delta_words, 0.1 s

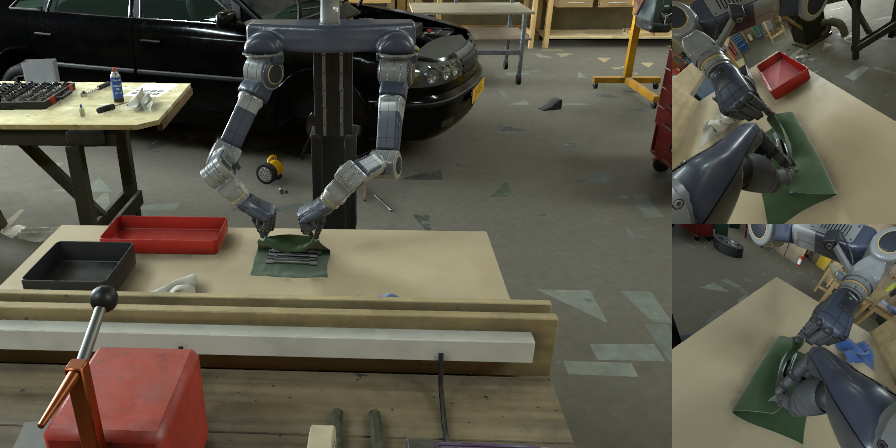R -214 835 1720, 1 98 17, 100 0 -9, 0, tips 11 40 125, 17 48 125, 6 45 62, -10 43 56, -22 41 51. L -75 836 1706, 2 99 17, 100 0 -9, 0, tips 15 -38 125, 17 -52 126, 6 -45 63, -10 -43 56, -22 -42 51. Base. Camera 1744, 0 43 90, 100 1 0

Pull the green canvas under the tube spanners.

R left 1 down 5 near 9 tipaway 3 tipright 1t507532485i506473485m500500501r500500500l501499501 L down 6 near 9 tipaway 4t504466484i506530484m500500500r500500500l500500500 B500500500
